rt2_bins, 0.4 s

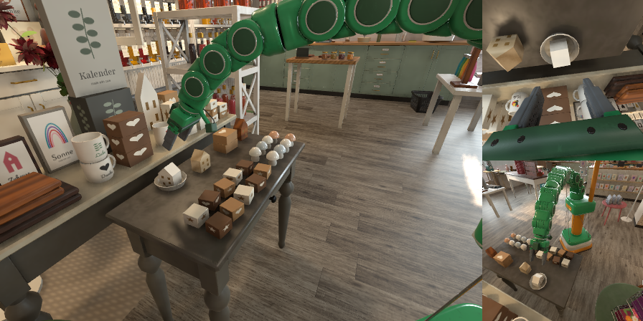R 664 723 832, 35 41 -84, -76 65 0, 66. Camera -47 718 1125, 84 -24 -48, -29 -96 -3

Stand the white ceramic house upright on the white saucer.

0 127 127 132 128 128 128 75
